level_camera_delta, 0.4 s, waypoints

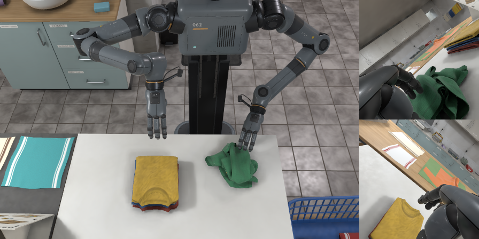R -95 1001 747, 0 100 0, -1 0 -100, 96, tips 17 -13 122, 29 106 123, 6 107 125, -18 107 121. L 236 1226 798, -16 89 -44, 32 46 83, 52, tips 17 -12 123, 27 -81 125, 6 -81 124, -16 -81 121. Base. Camera 1284, -2 80 60, 100 3 0

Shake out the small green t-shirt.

R500501500 L499521500489500504501t500500500i500500500m500499500r500499500 B500500500
